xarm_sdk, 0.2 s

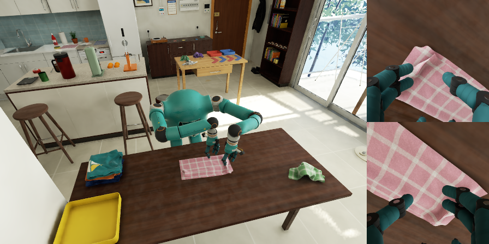R 471 75 84, 8 0 -100, -54 84 -4, 42, tips 0 -30 146, 12 29 147, -12 29 147. L 556 152 87, 1 -6 -100, 50 -86 6, 42, tips 0 30 146, 12 -29 146, -12 -29 146. Base. Camera 1296 -240 959, -81 14 -58, 20 98 -5
right.set_servo_cartesian([471.2, 75.1, 83.8, -177.5, 4.1, -146.8])
right.set_gripper_position(281)
right.move_thumb(0.0, -30.1, 145.5)
right.move_index(11.5, 28.6, 146.6)
right.move_middle(-11.5, 28.7, 146.8)
left.set_servo_cartesian([556.1, 151.8, 86.7, 176.7, 1.4, 29.9])
left.set_gripper_position(283)
left.move_thumb(0.0, 30.2, 145.6)
left.move_index(11.5, -29.0, 146.4)
left.move_middle(-11.5, -28.8, 146.4)
base.move(0.0, 0.0, 0.0)

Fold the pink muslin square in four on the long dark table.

right.set_servo_cartesian([463.5, 95.7, 80.8, -178.2, 3.2, -155.9])
right.move_thumb(0.0, -30.2, 145.5)
right.move_index(11.5, 28.8, 146.6)
right.move_middle(-11.5, 28.6, 146.7)
left.set_servo_cartesian([557.0, 152.4, 83.7, 178.1, 0.7, 22.0])
left.set_gripper_position(284)
left.move_thumb(0.0, 30.3, 145.6)
left.move_index(11.5, -29.1, 146.4)
left.move_middle(-11.5, -28.9, 146.3)
base.move(-0.2, 0.0, 0.0)
